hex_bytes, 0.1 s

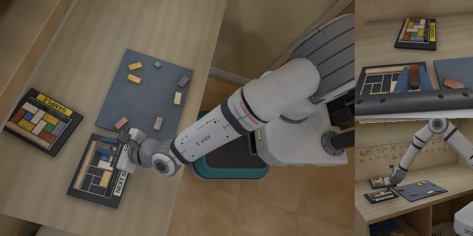R -105 666 133, -78 58 22, 27 -1 96, 20. Camera 733, 15 94 32, 99 -16 0

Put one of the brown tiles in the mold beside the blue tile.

7F97F9801800800800DA7
